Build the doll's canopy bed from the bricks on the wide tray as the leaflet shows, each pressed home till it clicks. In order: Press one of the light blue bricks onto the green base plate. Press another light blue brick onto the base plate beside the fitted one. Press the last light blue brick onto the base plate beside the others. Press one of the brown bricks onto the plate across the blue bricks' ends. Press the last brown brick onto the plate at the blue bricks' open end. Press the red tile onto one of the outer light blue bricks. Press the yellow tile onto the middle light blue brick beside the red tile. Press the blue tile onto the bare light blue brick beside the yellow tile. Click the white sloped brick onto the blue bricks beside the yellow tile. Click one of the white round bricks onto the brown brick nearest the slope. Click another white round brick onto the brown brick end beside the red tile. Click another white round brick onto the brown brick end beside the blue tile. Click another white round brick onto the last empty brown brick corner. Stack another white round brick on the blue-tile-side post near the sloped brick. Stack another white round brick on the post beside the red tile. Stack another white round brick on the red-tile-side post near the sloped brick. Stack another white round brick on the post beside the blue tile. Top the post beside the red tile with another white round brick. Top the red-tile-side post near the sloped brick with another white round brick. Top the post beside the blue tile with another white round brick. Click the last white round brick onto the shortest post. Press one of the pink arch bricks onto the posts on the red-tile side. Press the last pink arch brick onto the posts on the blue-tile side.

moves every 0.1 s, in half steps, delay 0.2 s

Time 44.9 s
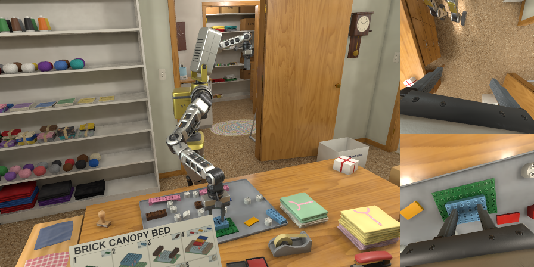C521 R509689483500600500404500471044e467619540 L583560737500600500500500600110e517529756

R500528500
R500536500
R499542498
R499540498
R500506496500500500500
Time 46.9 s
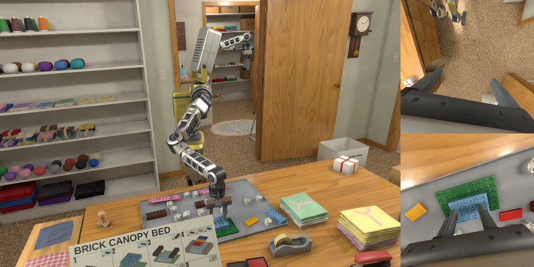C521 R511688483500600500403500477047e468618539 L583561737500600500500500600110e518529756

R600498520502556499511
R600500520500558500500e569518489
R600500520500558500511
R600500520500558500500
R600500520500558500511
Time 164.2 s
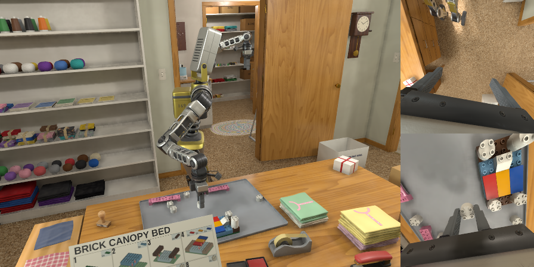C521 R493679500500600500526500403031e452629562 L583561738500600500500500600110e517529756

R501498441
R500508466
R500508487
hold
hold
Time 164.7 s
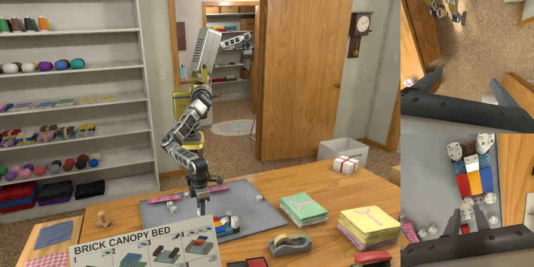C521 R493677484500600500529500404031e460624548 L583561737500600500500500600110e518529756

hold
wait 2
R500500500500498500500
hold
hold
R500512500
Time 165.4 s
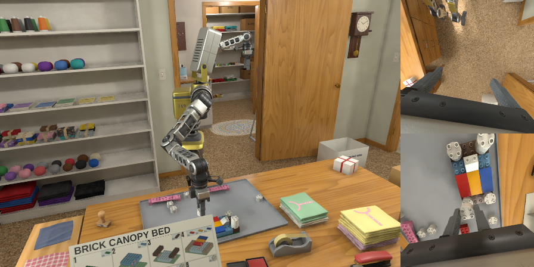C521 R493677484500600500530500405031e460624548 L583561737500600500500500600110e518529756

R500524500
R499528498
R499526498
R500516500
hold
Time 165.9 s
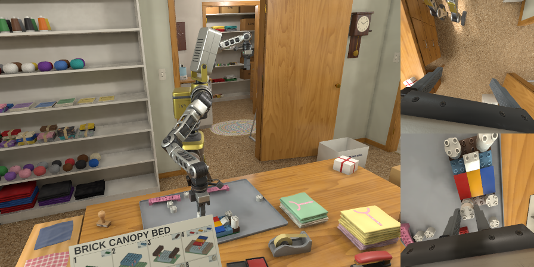C521 R493682484500600500530500405031e460624548 L583561737500600500500500600110e518529756

hold
R500504500
R500510500
R500516500
R500520500
hold
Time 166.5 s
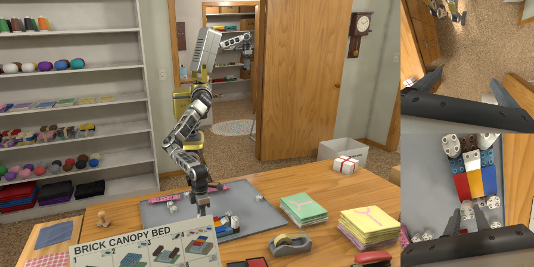C521 R493684484500600500530500405031e461625549 L583561737500600500500500600110e518529756

hold
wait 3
R500506500
R500500500
hold
R500500500502500499511
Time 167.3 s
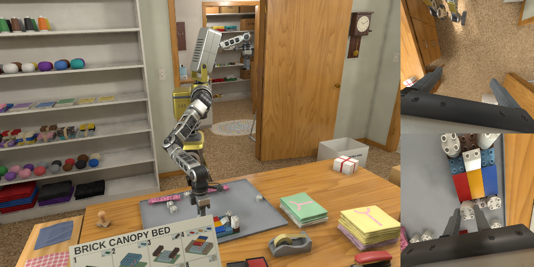C521 R493685484500600499530500405031e461625549 L583561738500600500500500600110e517529756

hold
R500496500500500500500
R500484500
R498470505e493496504
R491462530500506500500e478502523
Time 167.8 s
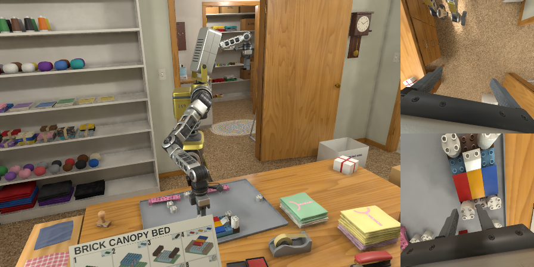C521 R493685484500600500530500405042e461625548 L583561737500600500500500600110e518529756

R482464557500512500500e459508544
R473482579500514500500e452516563
R472504593500514500500e453520579
R470516599502514499500e457520587
R472518598502516499503e464518591
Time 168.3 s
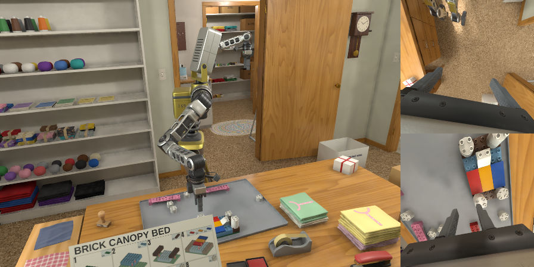C521 R491677493500600499525499403042e453627557 L583561737500600500500500600110e518529756

R469518597500516500500e467512593
R470518599501514502500e472508598
R472518598502514499500e480504600
R471520596502516499500e485498602
R471522592503516501500e492494601
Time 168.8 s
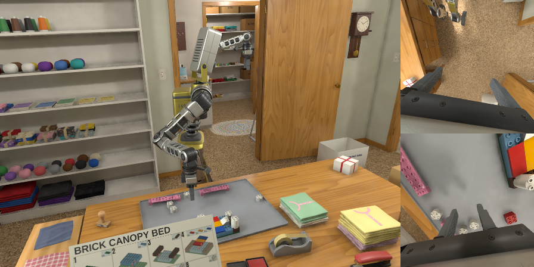C521 R481681522500600499509499400045e443631583 L583561737500600500500500600110e518529756

R475524583500514500500e492482590
R484526556500508500500e492480558
R491524530e492484524
R497516511e494490505
hold
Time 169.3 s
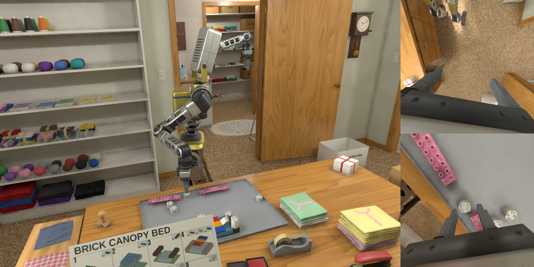C521 R475687545500600499497499400045e440628608 L583561738500600500500500600110e517529756

R500500500
hold
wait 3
R500516500
R499530498
R499532498
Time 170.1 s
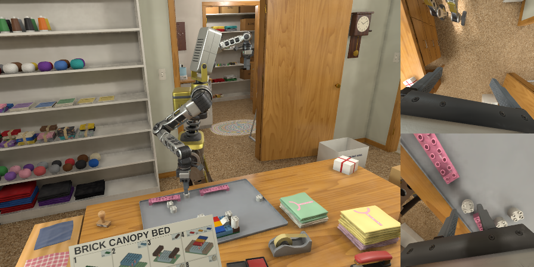C521 R474689546500600500497500400045e439626609 L583561737500600500500500600110e517529756

R497526499e497498495
R498514501
hold
R500500500
R500500500500500500477
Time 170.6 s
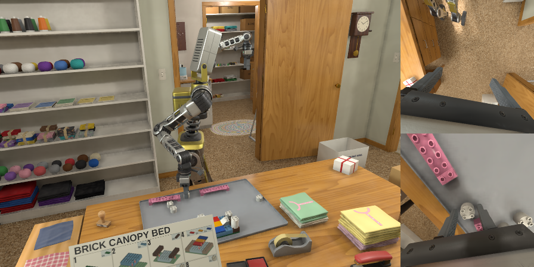C521 R474696546500600500497500400045e440627608 L583561737500600500500500600110e517529756

hold
hold
hold
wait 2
R502486499
R503468496
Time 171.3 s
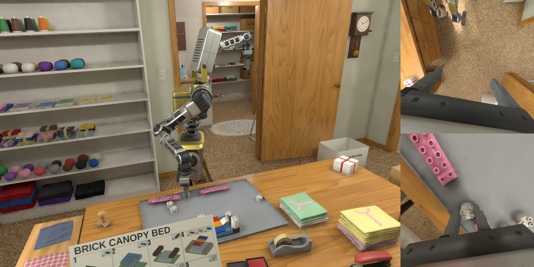C521 R474696546500600500497500400030e440627608 L583561737500600500500500600110e517529756

R511448487500496500500e493494483
R526438473500492500500e504512469
R545452452500490500500e514526436
R561472435500488500500e522530408
R569484428500486500500
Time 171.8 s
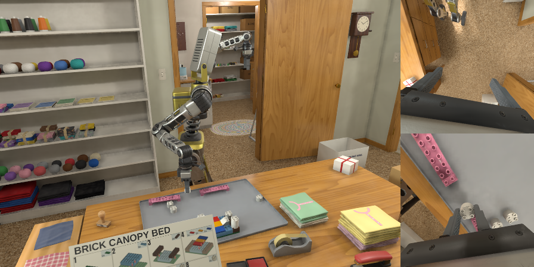C521 R476688544500600500499500400030e439627604 L583561737500600500500500600110e517529756

R571486427500486500500
R569484428500486500500e532502393
R569484428500486500500
R568486427500488500500
R569484428499488498500
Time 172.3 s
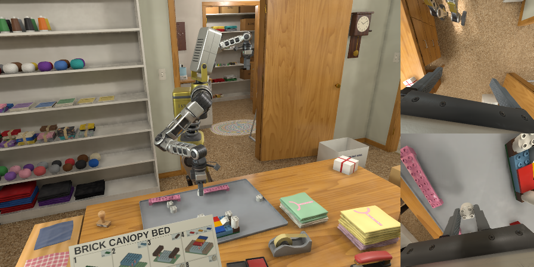C521 R493681526500600500511500401030e446632577 L583561737500600500500500600110e517529756

R569484428499486498500
R569484428500486500500
R565488430498488501500e564486433
R560494437497488499500
R541506456
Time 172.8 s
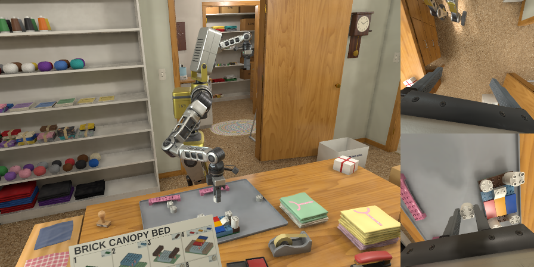C521 R512676506500600501523501403030e461629552 L583561737500600500500500600110e517529756

R521514476499496498500
R509512491
hold
hold
hold
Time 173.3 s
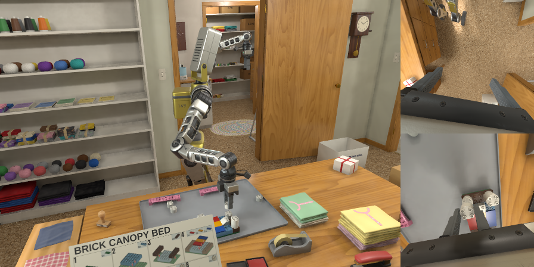C521 R523677494500600500531500405030e471627544 L583561737500600500500500600110e517529756

hold
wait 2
R500512500
R499522498
R501528497
R502526499
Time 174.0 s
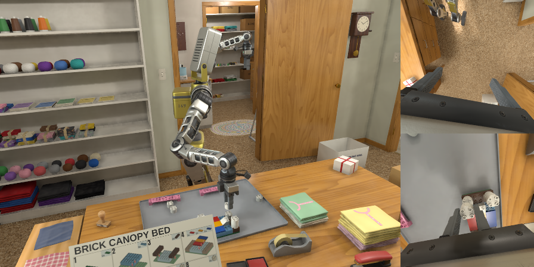C521 R523678494500600500531500405030e471627544 L583561737500600500500500600110e517529756

R500516500
R500504500
hold
hold
R500504500
R500510500
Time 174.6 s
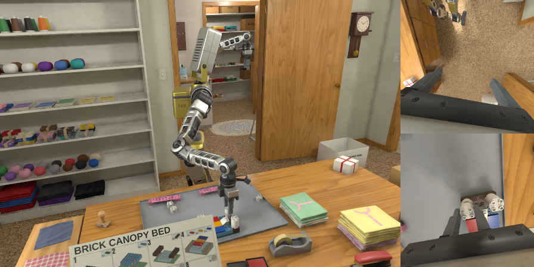C521 R523683494500600500531500405030e472628544 L583561737500600500500500600110e517529756

R500516500
R500518500
R500520500
hold
hold
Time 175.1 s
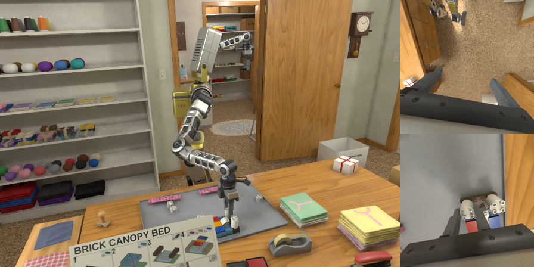C521 R523685494500600500531500405031e472629544 L583561738500600500500500600110e517529756

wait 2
R500506500
R500500500
hold
R500500500500500500511
hold
R500496500
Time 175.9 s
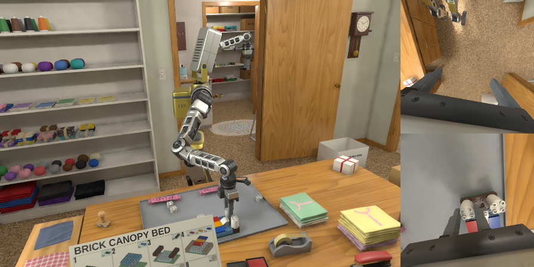C521 R523685493500600500531500405034e472629544 L583561737500600500500500600110e517529756

R500484500
R496468502500504500500e497498499
R473460514501522502500e481506515
R446464526501542502500
R423484538500554500500
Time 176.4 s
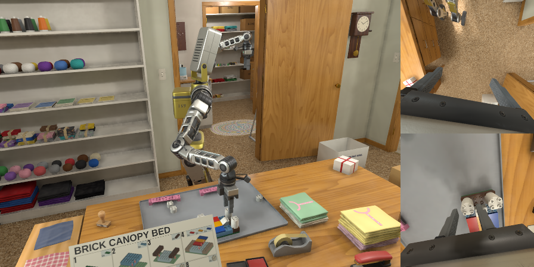C521 R523680494500600500528500404041e472628544 L583561737500600500500500600110e517529756

R411502542500558500500
R406512544500558500500e450526578
R409514545500558500500
R409516545501558502500
R408516543501558502503
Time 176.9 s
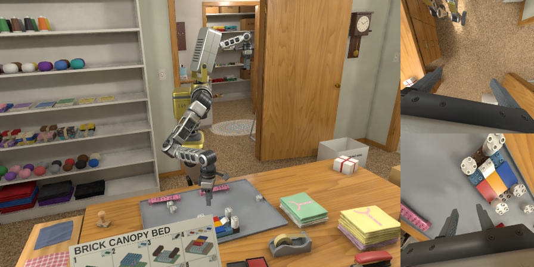C521 R500678505500600500476500403041e458633559 L583560737500600500500500600110e518529756

R406516544500556500500e474514581
R409516545502556499500
R409516545502558499500
R408516543500558500500
R413520541501554502500e496506565
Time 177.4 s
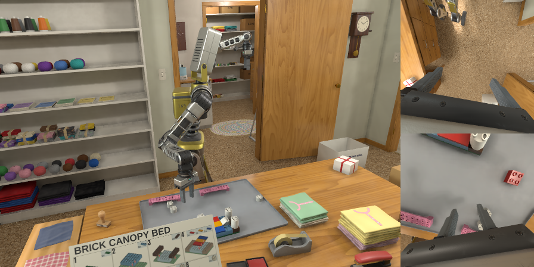C521 R475682517501600500429500430044e450637582 L583561737500600500500500600110e517529756

R422522536501548502500e503506553
R448524525500534500500
R473524514500516500500
R489516506
hold
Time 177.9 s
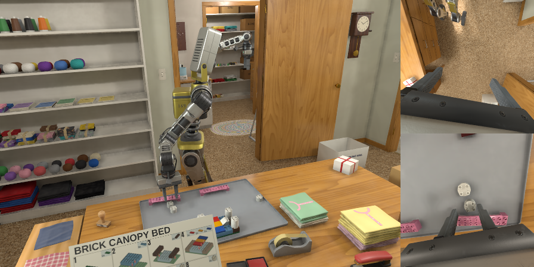C521 R455688526501600500406501465044e448638597 L583561737500600500500500600110e517529756

hold
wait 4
R499514498
R496530497
R497534499
R500526500
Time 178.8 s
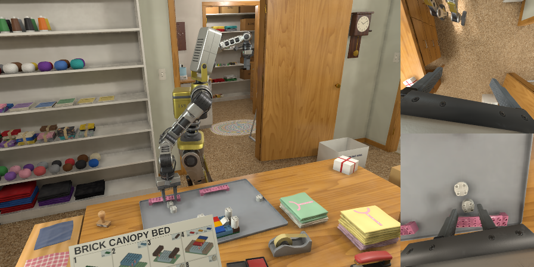C521 R454690527500600500406500466044e449638598 L583561737500600500500500600110e517529756

R500514500
hold
hold
R500500500500500500478
hold
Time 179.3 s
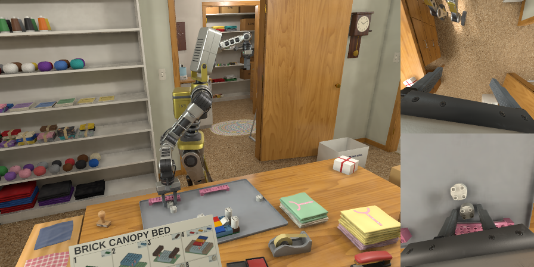C521 R454696526500600500406500466044e450639598 L583561737500600500500500600110e517529756

hold
hold
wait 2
R500484500
R503466496
R511446486e495496482
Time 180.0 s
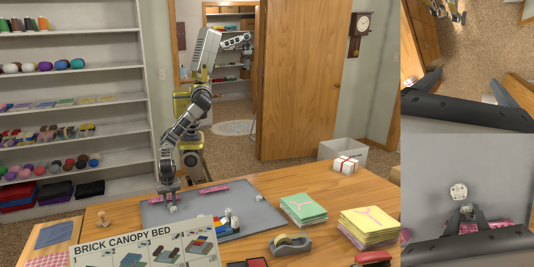C521 R454696526500600500406500466031e450639598 L583561737500600500500500600110e517529756

R523436470500502500500
R540448448e492488437
R554468429e494482415
R561478421500502500500
R560478420
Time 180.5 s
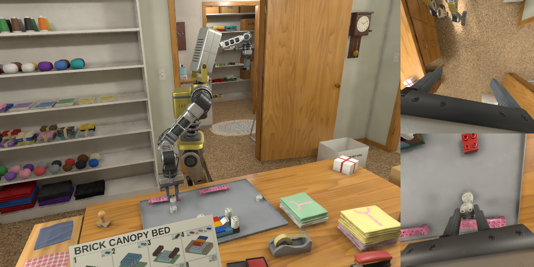C521 R461682517500600500406500466031e448637590 L583561738500600500500500600110e517529756

R562478420e520476408
R562480420500502500500e523470409
R560482420e536476414
R560484420e550482418
R561488419498502501500
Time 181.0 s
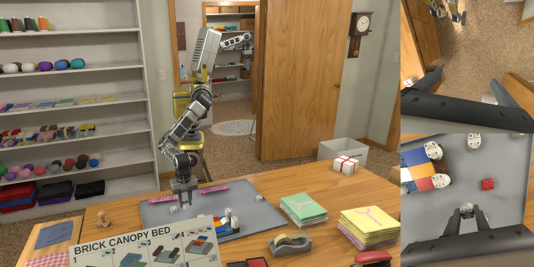C521 R477677495500600501405500468031e453632565 L583561737500600500500500600110e517529756

R562492420
R559498422
R552504430499502498500
R536510452
R518516475
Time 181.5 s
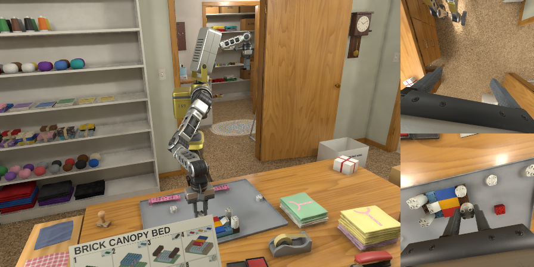C521 R493675476499600501405500469031e469625543 L583561737500600500500500600110e517529756

R506512490
hold
hold
hold
hold
hold
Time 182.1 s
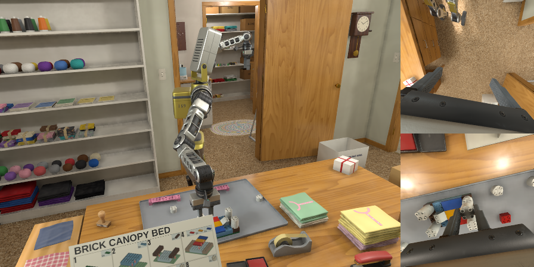C521 R498677469500600500405500470031e476621537 L583561737500600500500500600110e517529756

hold
R500514500
R500526500
R500528500
R499526498
R498516501
R500504500
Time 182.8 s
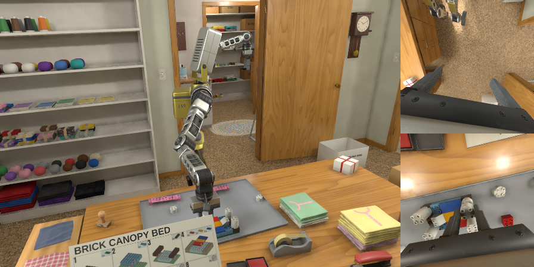C521 R498681469500600500405500470031e477622537 L583561737500600500500500600110e517529756

hold
hold
R500506500
R500510500
R500516500
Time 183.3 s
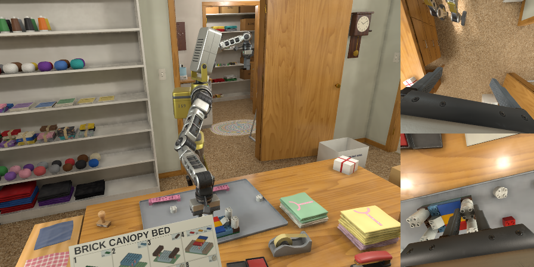C521 R498684469500600500405500470031e477623538 L583561737500600500500500600110e517529756

R500520500
R500520500500500500500
hold
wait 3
R500508500
R500500500e502506504
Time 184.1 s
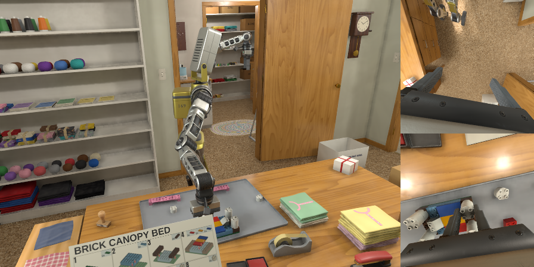C521 R498685469500600500405500470031e478623537 L583561738500600500500500600110e517529756

hold
R500500500500500500511
hold
hold
hold
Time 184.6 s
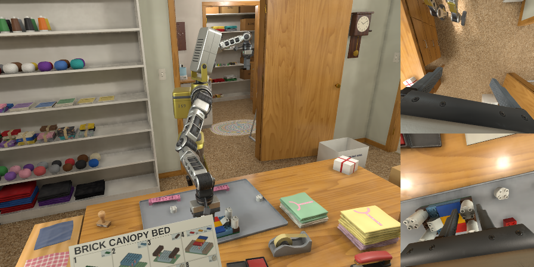C521 R498685469500600500405500470042e479624538 L583561737500600500500500600110e517529756

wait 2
R500484500
R497470504
R484460522
R467460544
R451476562
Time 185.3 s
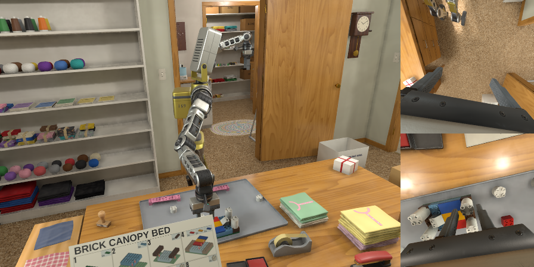C521 R497681469500600500405500470042e477623538 L583561737500600500500500600110e518529756

R441496573502502499500e436532567
R437508578e440532576
R439514579500502500503e446526578
R439518579e448520579
R438520577e456516579
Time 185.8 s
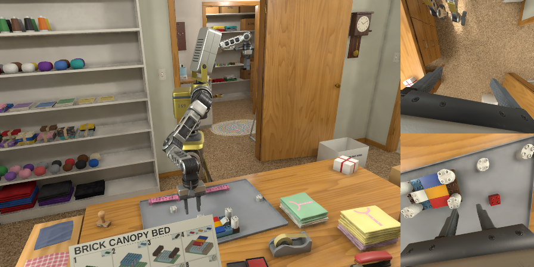C521 R482677487500600500404500471043e460629553 L583560737500600500500500600110e518529756

R439524574503502501500
R441526573
R445530571500502500500
R451532562
R468530542
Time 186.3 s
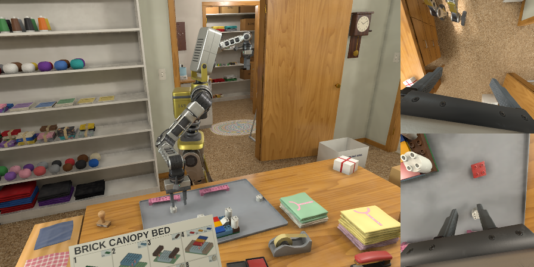C521 R466683508500600500404500472045e448633575 L583561737500600500500500600110e517529756

R484526522
R495514507
hold
hold
R500500500
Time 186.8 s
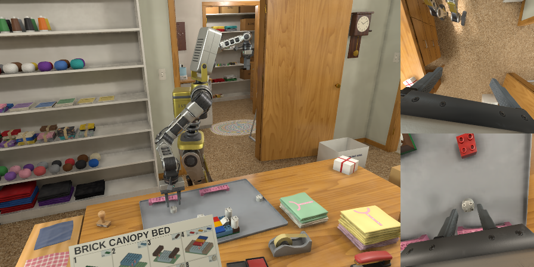C521 R460689516500600500404500473045e445634587 L583561737500600500500500600110e517529756

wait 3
R497516499
R496532497e511512499
R496534497e513514500
R499526498
R500514500
hold
